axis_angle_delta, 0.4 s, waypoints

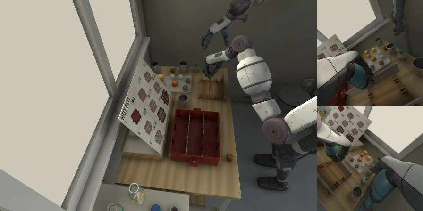R 558 -347 213, 0 0 -100, 96 27 0, 119, tips 21 -14 152, 30 130 154, 6 130 155. L 577 -150 141, 7 0 -100, -100 2 -7, 0, tips 21 -50 153, 30 -67 155, 5 -68 154. Base. Camera 654 819 928, 18 -64 -74, -98 -18 -9

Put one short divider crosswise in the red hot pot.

right position: 0.0 0.1 0.0; thumb: 0.0 0.0 0.0; index: 0.0 0.0 0.0; middle: 0.0 0.0 0.0
left position: 0.9 4.9 3.0; rotation: 0.06 0.01 -1.00 9.7; thumb: 0.2 -1.8 -0.7; index: -0.1 1.3 -0.5; middle: 0.1 0.6 -0.3
base: 0.0 0.0 0.0
